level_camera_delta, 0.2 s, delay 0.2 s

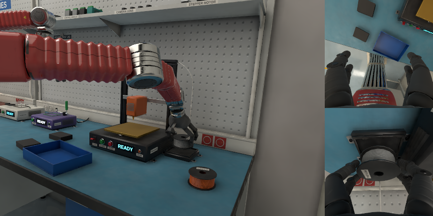R 114 292 972, 24 87 44, -87 0 49, 86, tips 19 -52 147, 18 50 146, -18 51 147, -18 -53 146. L -488 42 902, 0 100 0, 98 0 -21, 126, tips 18 74 147, 18 -74 147, -18 -74 147, -18 74 147. Camera 1226, 1 15 99, 100 -6 0

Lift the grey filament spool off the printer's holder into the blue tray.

R499482499500500500485t500530497i500456491m500456492r500546492 L500500500500500500500
